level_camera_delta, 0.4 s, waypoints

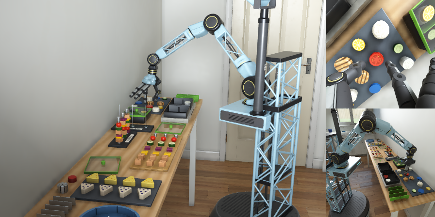R -97 734 2844, -13 99 -9, -81 -16 -56, 54, tips 0 -54 176, 30 126 155, 0 23 191, -30 126 155. Base. Camera 1688, 0 27 96, 100 0 0

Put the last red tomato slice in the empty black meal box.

R496534498499501501501t500500500i500500500m500500500r500500500 B500500500
